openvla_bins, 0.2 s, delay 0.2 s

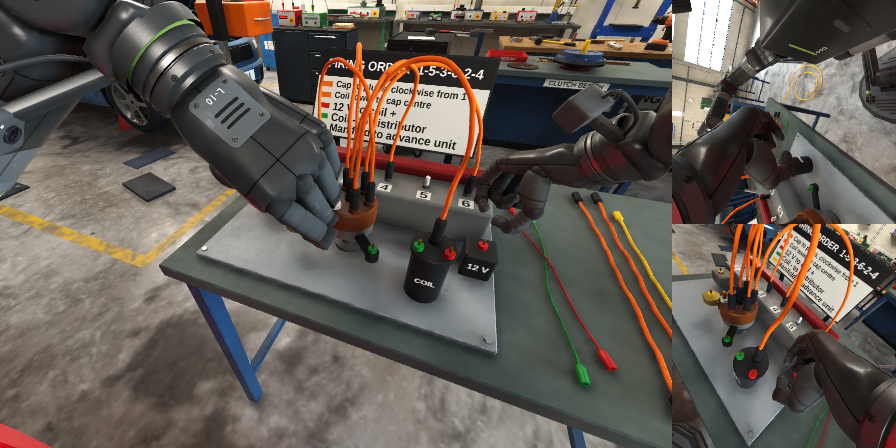R 220 -5 408, -26 77 59, -13 -63 76, 8, tips 17 31 106, 18 63 108, 6 44 74, -10 40 66, -21 39 60. L -31 5 267, 29 50 81, -72 -45 54, 8, tips 18 -30 107, 18 -64 108, 6 -43 74, -10 -40 66, -21 -39 59. Base. Head 0 30. Camera 448, 0 -77 -64

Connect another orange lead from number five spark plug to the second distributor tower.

128 128 127 128 128 127 21 128 128 128 128 128 128 128 128 128 128 128 128 128 128 128 128 128 128 128 128 128 22 128 128 128 128 128 128 128 128 128 128 128 128 128 128 128 126 110 130 128 128
